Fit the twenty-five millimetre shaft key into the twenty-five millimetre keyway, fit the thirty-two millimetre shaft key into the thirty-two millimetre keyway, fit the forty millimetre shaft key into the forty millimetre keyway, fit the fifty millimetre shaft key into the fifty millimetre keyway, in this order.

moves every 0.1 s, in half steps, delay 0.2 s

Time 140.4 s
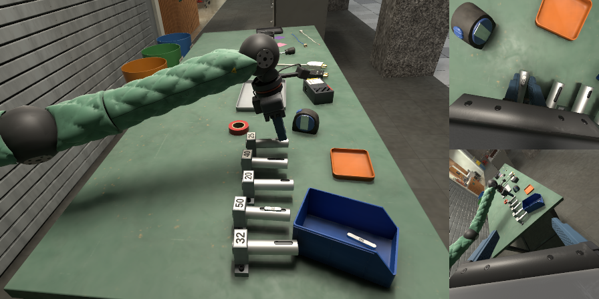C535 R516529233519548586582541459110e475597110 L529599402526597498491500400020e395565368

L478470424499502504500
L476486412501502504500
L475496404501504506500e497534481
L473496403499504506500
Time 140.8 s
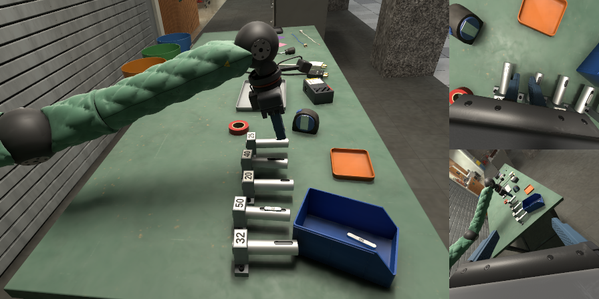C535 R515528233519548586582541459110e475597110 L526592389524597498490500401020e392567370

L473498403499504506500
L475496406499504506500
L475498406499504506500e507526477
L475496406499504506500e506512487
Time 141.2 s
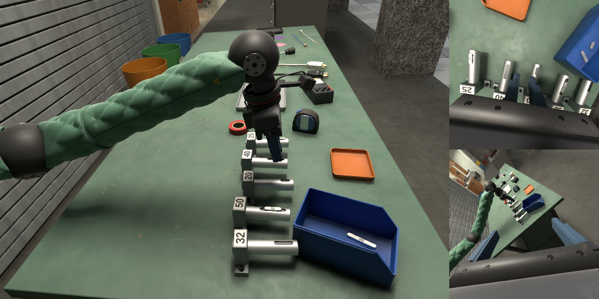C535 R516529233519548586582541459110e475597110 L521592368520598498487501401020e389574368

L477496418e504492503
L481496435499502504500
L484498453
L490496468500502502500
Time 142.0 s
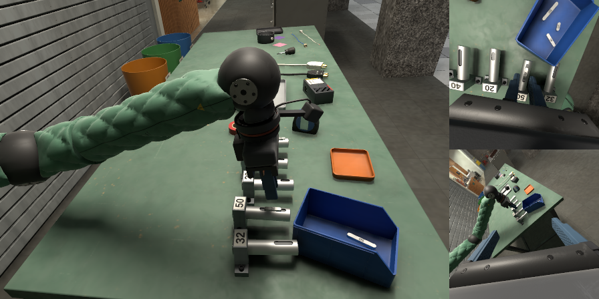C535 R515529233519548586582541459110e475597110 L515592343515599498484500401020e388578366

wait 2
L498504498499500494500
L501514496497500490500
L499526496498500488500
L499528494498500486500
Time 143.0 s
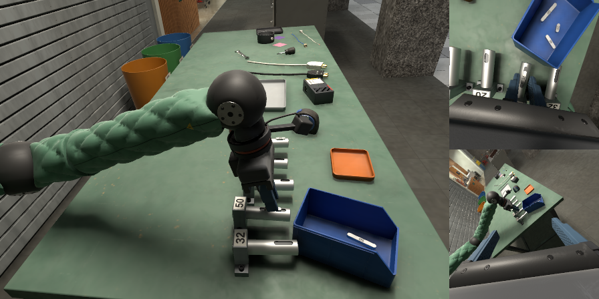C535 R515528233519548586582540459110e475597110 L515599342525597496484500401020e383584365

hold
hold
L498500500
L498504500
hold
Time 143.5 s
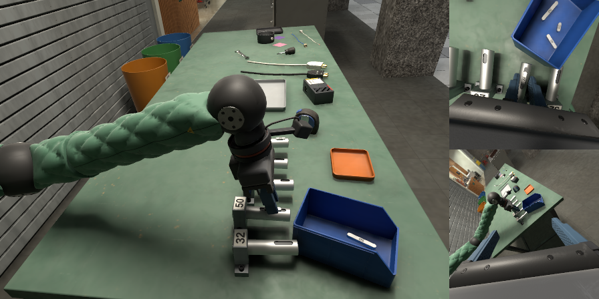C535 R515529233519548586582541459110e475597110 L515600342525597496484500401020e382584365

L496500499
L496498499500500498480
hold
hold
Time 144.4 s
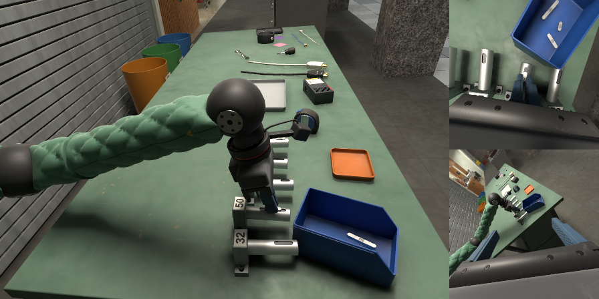C535 R515529233519548586582541459110e475597110 L515601342526597496484500401007e382585365

L500456474502492516500
L501466464503490519500e552460489
L503478462502492516500e547454497
R496496499 L500488472500494512500e536458501
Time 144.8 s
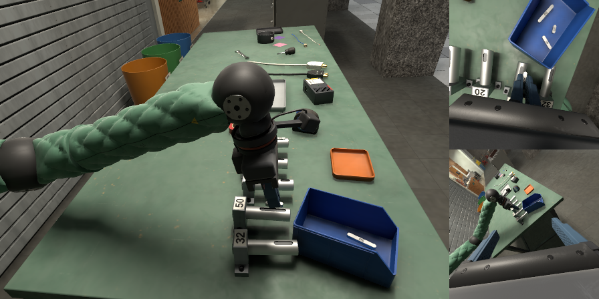C535 R515529233519548586582540459110e475597110 L515594339519598497487500401007e387580364

L499494482501496508500e524472499
Le517484496
hold
hold
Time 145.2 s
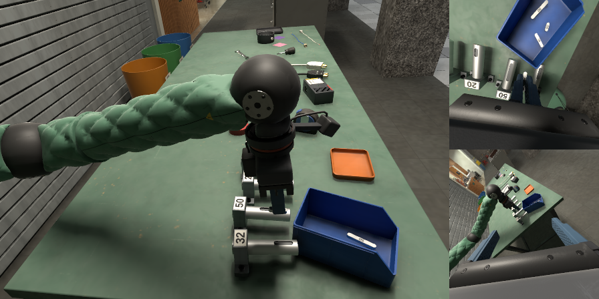C535 R516529233519548586582541459110e475597110 L516592333509600500492500400007e394572365

L496496499
L496496497
L495502489e508488503
L495510477e507478509
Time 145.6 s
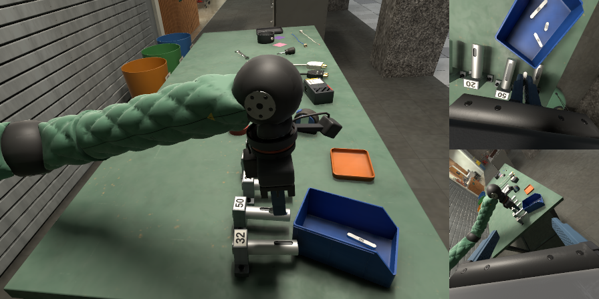C535 R515529233519548586582540459110e475597110 L516592332509600500492500400007e394571365

L493516467e508490499
L491520462
L494522469498500500500
L501520482
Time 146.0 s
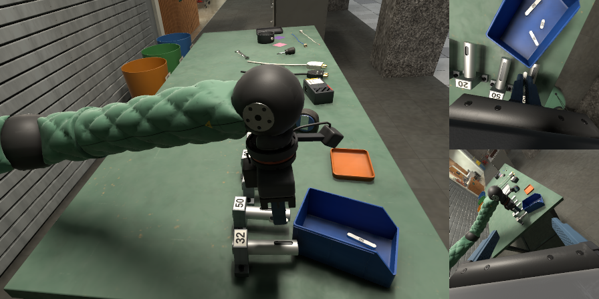C535 R516528233519548586582541459110e475597110 L515594328509600500492501400007e394569367

L503516492
L502512498
L502504498
L503500496
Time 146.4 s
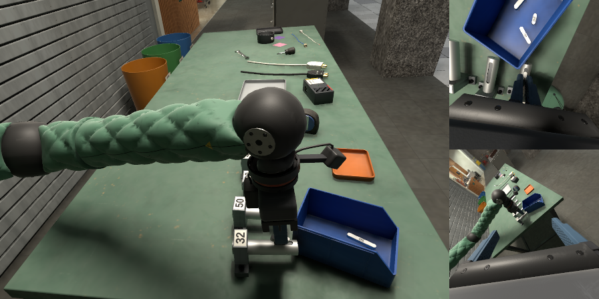C535 R515529233519548586582541459110e475597110 L516599323509600499492500400007e394572365

L505498497500500498500
L504498501501500496500
L502498500500500488500
L500500500497500479500
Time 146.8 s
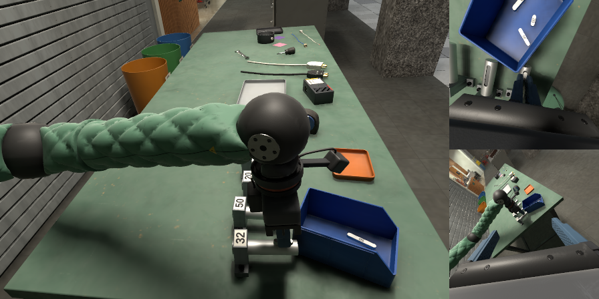C535 R515529233519548586582540459110e475597110 L517601323509600499492500400007e395572364

L498502500497500477500
L498502500499500480500
L498504500
L498504500
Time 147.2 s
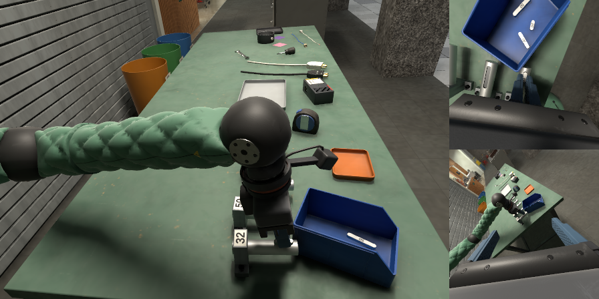C535 R515528233519548586582540459110e475597110 L517601323521598498492500400007e389576366

hold
L498500500
hold
hold
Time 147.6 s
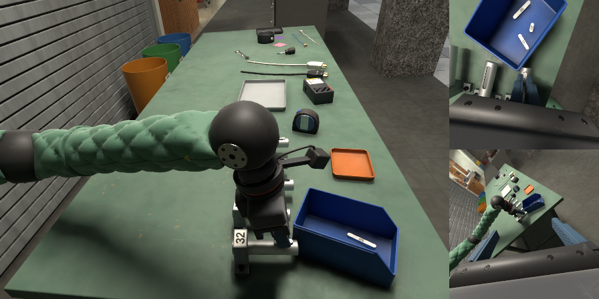C535 R516529233519548586582541459110e475597110 L517601323526597498492500400007e387577367

hold
L496498499500500502500
L494498501499500504500
L494498499501500508500
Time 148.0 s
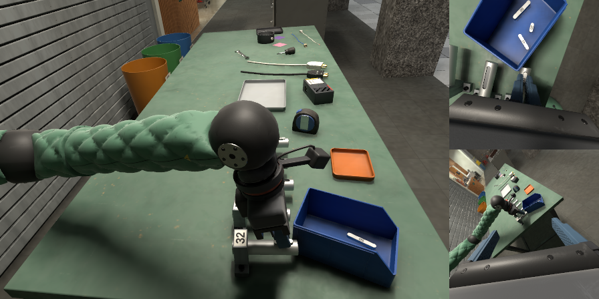C535 R515529233519548586582541459110e475597110 L517601323526597498492500400007e387577367

L494498499502500512500
L496498499502500514500
R496496499 L496500499500500512500
L496502499
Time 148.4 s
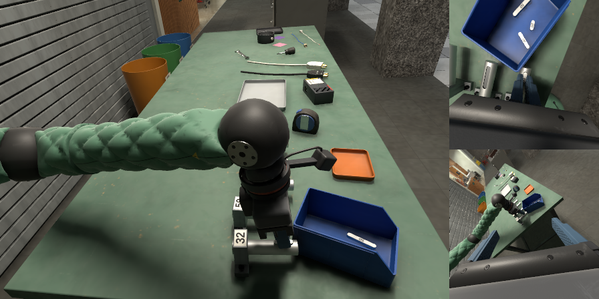C535 R516529233519548586582541459110e475597110 L517601323519598499492500400007e390575366

L496504499
L496502499500500500500
L496498499500500498500
hold
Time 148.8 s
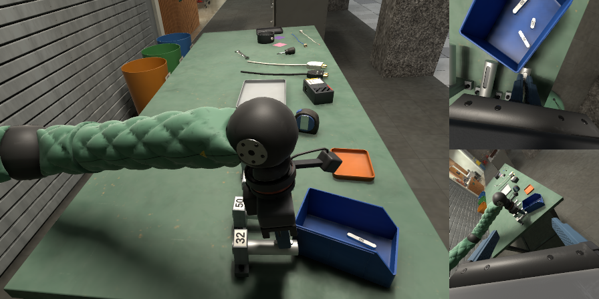C535 R515528233519548586582540459110e475597110 L517601323516599499492500400007e392574365

hold
hold
L496496499500500500513
hold
hold
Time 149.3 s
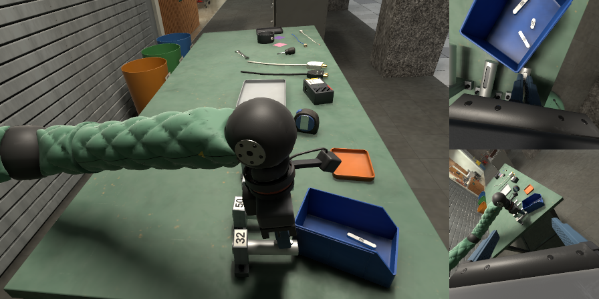C535 R516529233519548586582541459110e475597110 L517601323516599499492500400007e391574366

L498496500
L498494500
L498482500
L502468500500496500500
L510464501500484500500
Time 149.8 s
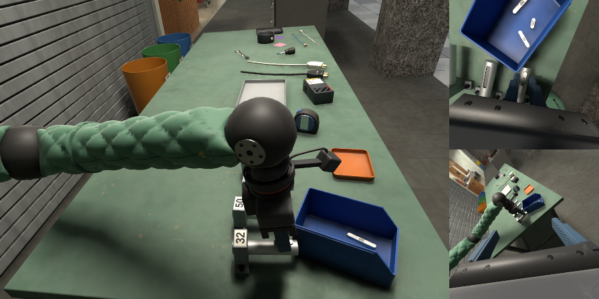C535 R516529233519548586582541459110e475597110 L517601323516599499492500400020e392574366

L516468502500474502500e531494478
L520474503500470502500
L526482504500466502500
L528488504500464502500
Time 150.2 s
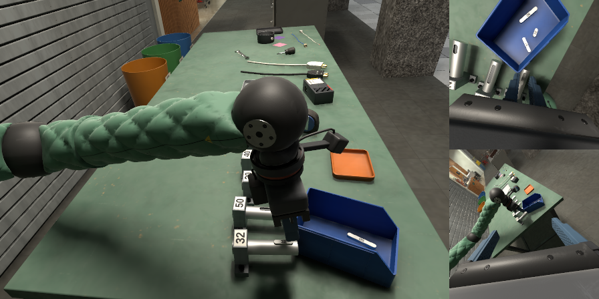C535 R516529233519548586582541459110e475597110 L520594323515599501506500400020e395572364

L528490504500464502500
L528492504500464502500
L528494504500466502500
L528494502500466502500
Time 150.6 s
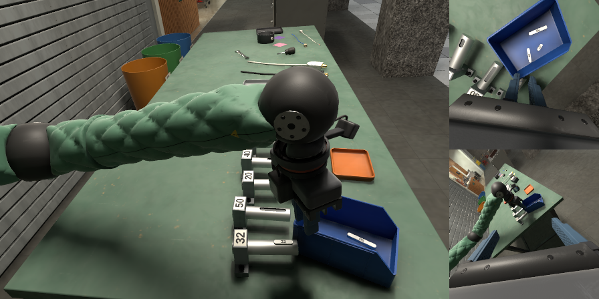C535 R516529233519548586582541459110e475597110 L526592324513599504532499405020e402570359

L528494502500466502500e538478473
L524496503500468502500e534466485
L520496505500474502500e528472486
L514494502500482500500
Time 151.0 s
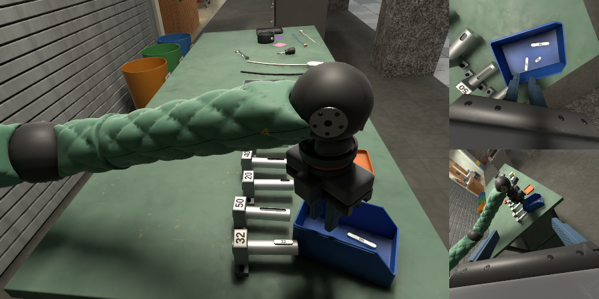C535 R516529233519548586582541459110e475597110 L533592325509599506556500417020e408567354

L506496499500488500500
L502496500
hold
hold
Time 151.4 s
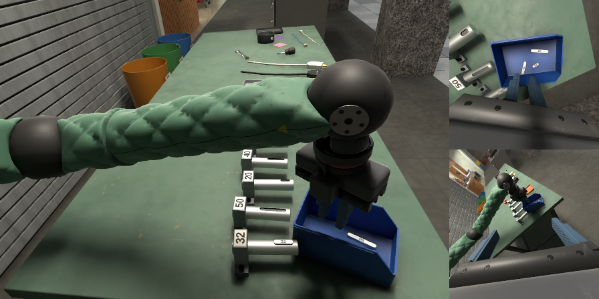C535 R516529233519548586582541459110e475597110 L536592325507599507566500425020e412563353

hold
L498512502
L500528502
L503546505
L505558507
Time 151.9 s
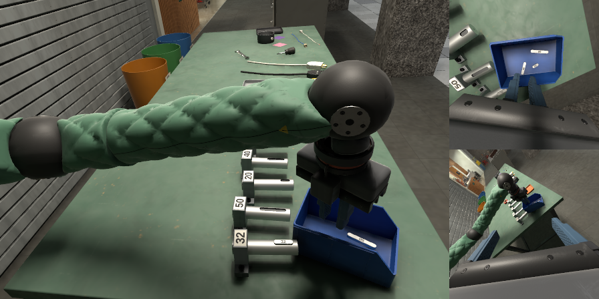C535 R516529233519548586582541459110e475597110 L537593326507599507566500425020e412564352

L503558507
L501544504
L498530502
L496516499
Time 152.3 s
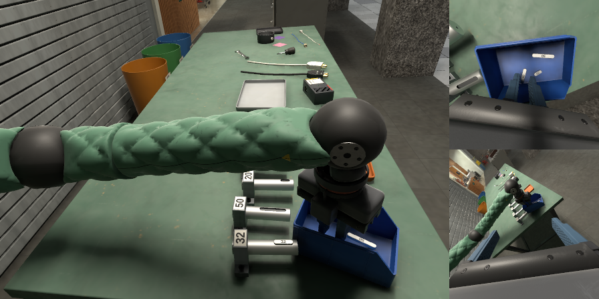C535 R516529233519548586582541459110e475597110 L538605327507599507566501425020e411568350

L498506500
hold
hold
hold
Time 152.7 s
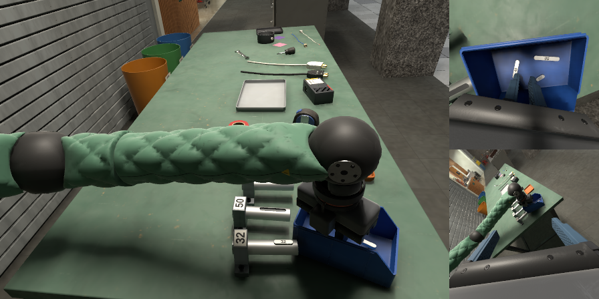C535 R515529233519548586582541459110e475597110 L538610327507599507566500425020e411570350

L497488504501500496500
L497482508503500494500
L497484518507500491500
L498492526512500488500
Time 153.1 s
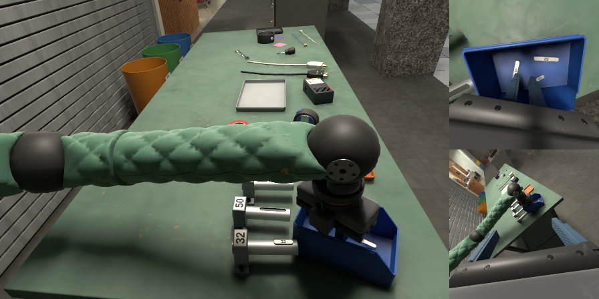C535 R516529233519548586582541459110e475597110 L538609328509599508566500425020e410570350

L496498526512500488500
L497502522510500489500
L498504512
L499504506503500496500
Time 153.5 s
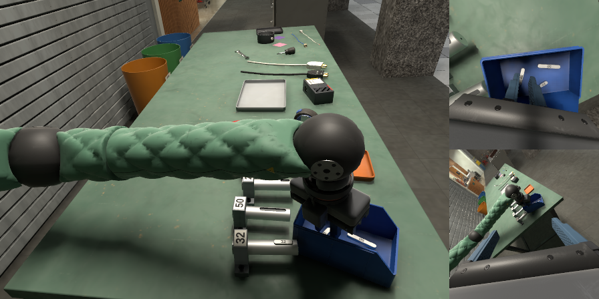C535 R515529233519548586582541459110e475597110 L538609333517597515566500425020e407569354

L498502502e506508489
hold
hold
hold
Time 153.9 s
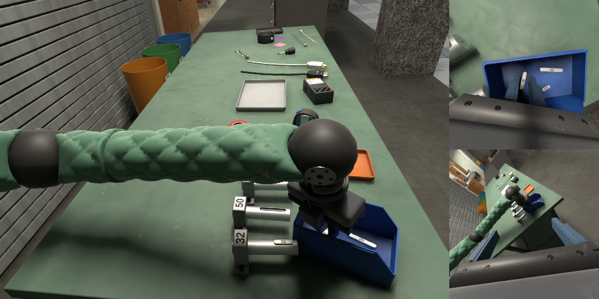C535 R516529233519548586582541459110e475597110 L538610334519597517566500425020e405571355

L498500502
L498504502
L498504500
hold
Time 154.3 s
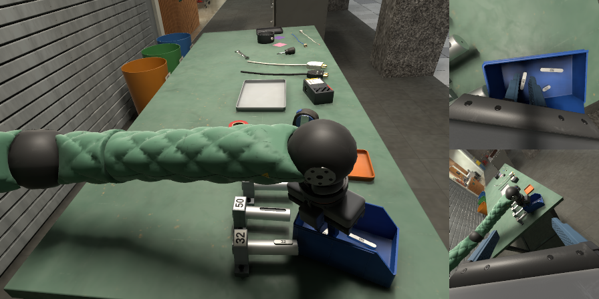C535 R516529233519548586582541459110e475597110 L538610334519597517566500425020e405571355

L496498499
L496496499500502500480
hold
L498496500
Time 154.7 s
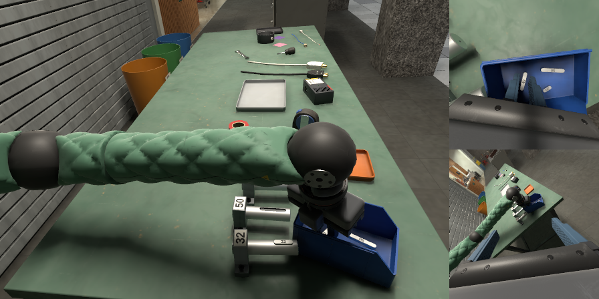C535 R516529233519548586582541459110e475597110 L538611334519597517566500425020e405571355

hold
L498494500
L498482500
L498464502500502498500
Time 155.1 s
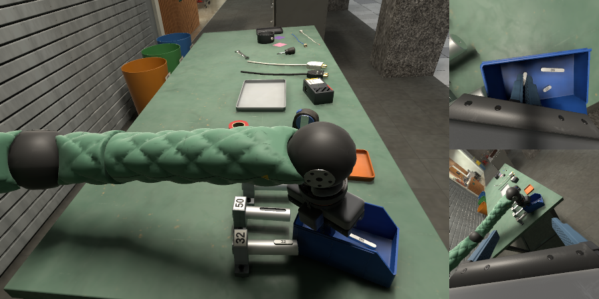C535 R516529233519548586582541459110e475597110 L538611334519597517565500424007e405571355

L495440505500510498500
L492424511503520496500
L491428519503528496500
L490436529503534494500
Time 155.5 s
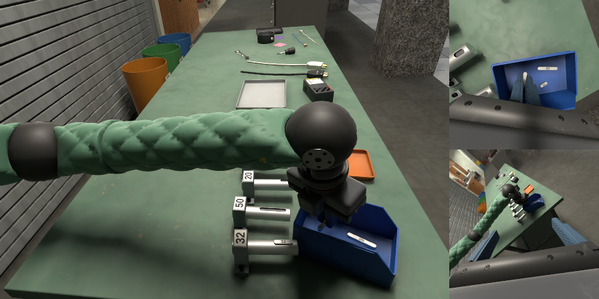C535 R516529233519548586582541459110e475597110 L538602335522596516561500421007e405568357

L486448538503534494500
L485458546503534494500
L484470554503534494500e470492528
L481480560501536492500
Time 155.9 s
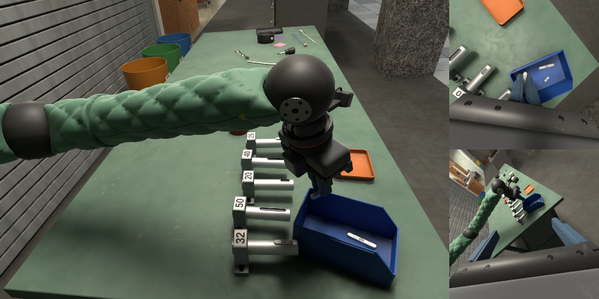C535 R515529233519548586582541459110e475597110 L536589342529595513540500408007e401561365

L481490562501536492500
L481496564501534492500
L481498564499534492500
L482502558499534494500
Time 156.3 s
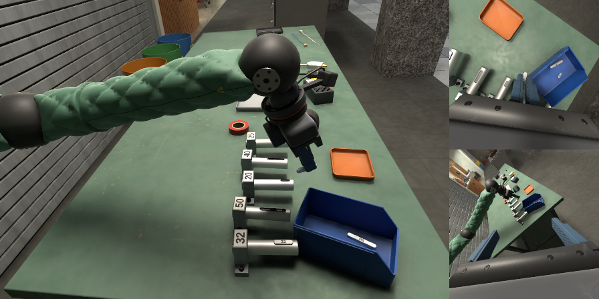C535 R515529233519548586582540459110e475597110 L533587355536593505513500401007e392560373

L483510550501530494500
L486518540501526494500
L490518525499518496500
L495512507498510498500
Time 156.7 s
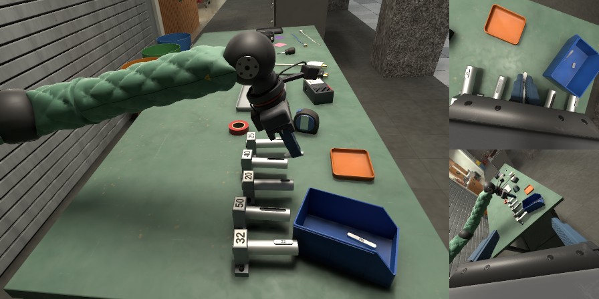C535 R516529233519548586582541459110e475597110 L530589368541591496489500401007e384560379

L496506501500504498500
hold
hold
hold
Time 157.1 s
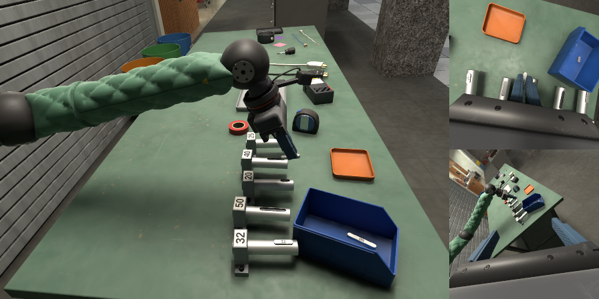C535 R516529233519548586582541459110e475598110 L529592370542590492482500402007e381561380

L494500515
L490508529
L484514542500502500500
L479520546
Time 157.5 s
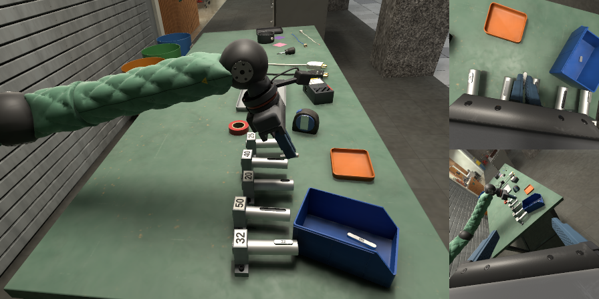C535 R516529233519548586582541459110e475597110 L529592372542590492482500402007e380561380

L481520536500500500500
L485520520
L489516509
L492512503
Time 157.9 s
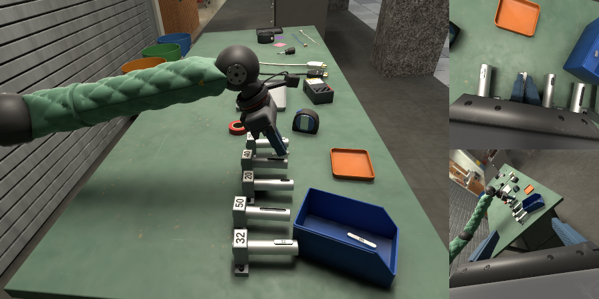C535 R515529233519548586582540459110e475598110 L525597380542591492482500402007e377562382

L492506499
L490500497
L490500499500500502500
L492500503501500504500
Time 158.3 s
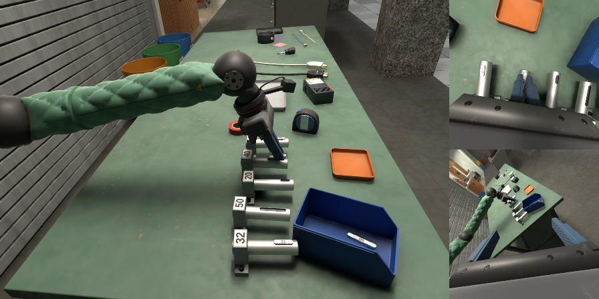C535 R516529233519548586582541459110e475598110 L524600381542591492482500402007e375564382

L494500501502500512500
L498500502503500519500
L498502500505500521500
L498502500503500519500
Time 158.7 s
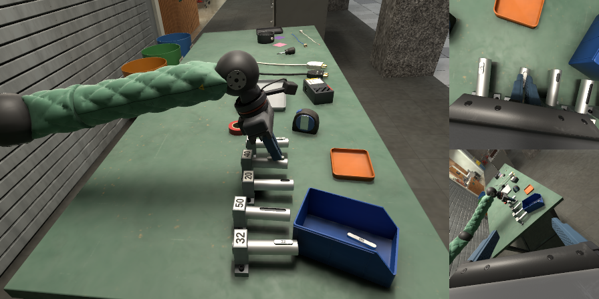C535 R516529233519548586582541459110e475598110 L523601381535593493482500402007e376563382

L498502500503500510500
L498504500
L498502502
L498498502
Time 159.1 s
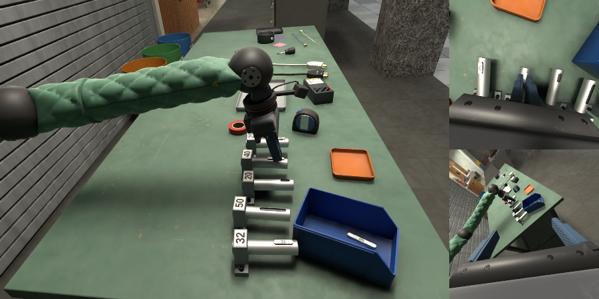C535 R516529233519548586582541459110e475597110 L523601381525597495482500402007e383558380

hold
hold
hold
L500496500
L500496500500500498513
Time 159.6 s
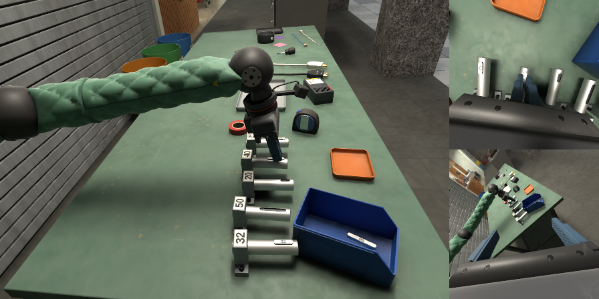C535 R516529233519548586582541459110e475598110 L523601381525597495482500402007e383558380

hold
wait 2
L498492500
L496478497
L499464492500502500493
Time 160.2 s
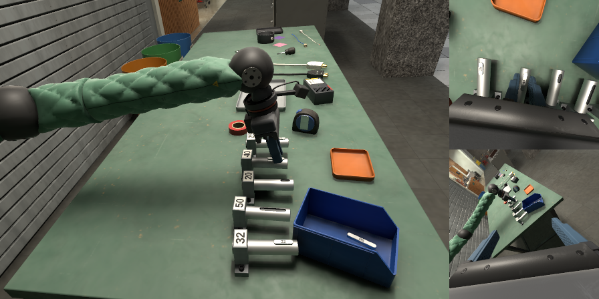C535 R516529233519548586582541459110e475597110 L524601381526597495482500402020e383558380

L513456465500506500500e537490483
L529458435500512502500
L541472411502522502500
L544488405502526502500
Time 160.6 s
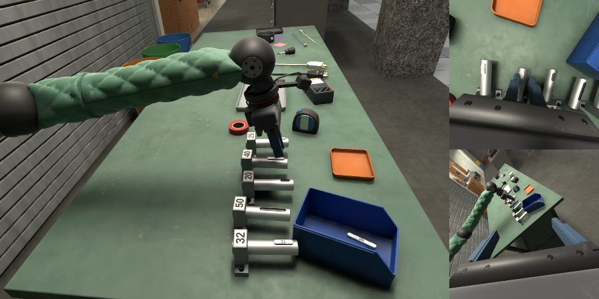C535 R515528233519548586582540459110e475598110 L525595378525597495480500402018e385556380

L544494403500528502500
L542494405502528502500
L542494401502528502500
L544494401502528502500
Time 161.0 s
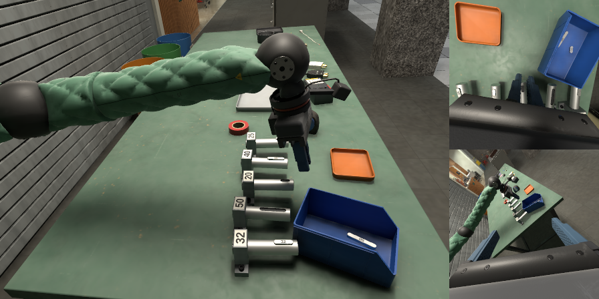C535 R516529233519548586582541459110e475597110 L535592358522597491462500407013e397554372

L538494415502524502500
L533494424500522502500e559496442
L521496450500516500500
L513496467500510500500
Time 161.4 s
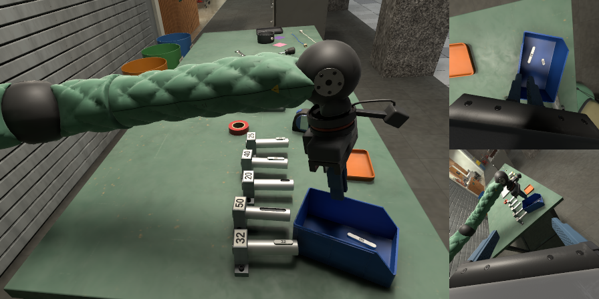C535 R516529233519548586582541459110e475597110 L545592337518598488444500417013e410551362

L504494486500504500500
hold
hold
hold
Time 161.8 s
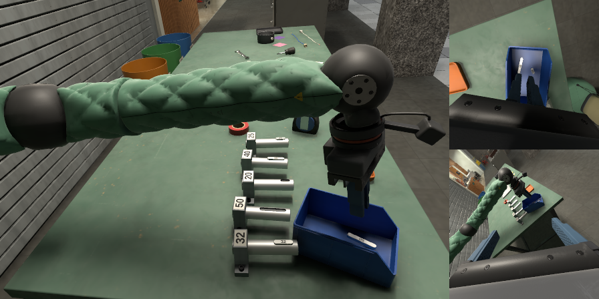C535 R516529233519548586582541459110e475597110 L548591329516598487437500422013e415550357

L504512499
L511528495
L519546493
L523558495
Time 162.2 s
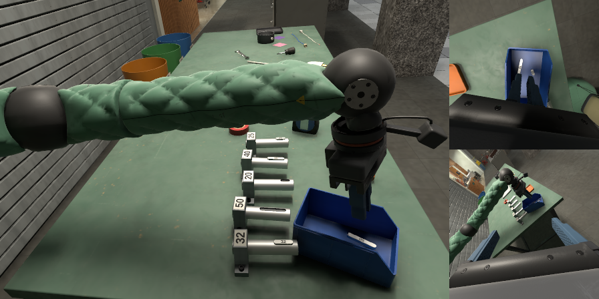C535 R515529233519548586582540459110e475597110 L549594328516598486437500422013e415551356

L521558495
L513546496
L507530497
L500516498
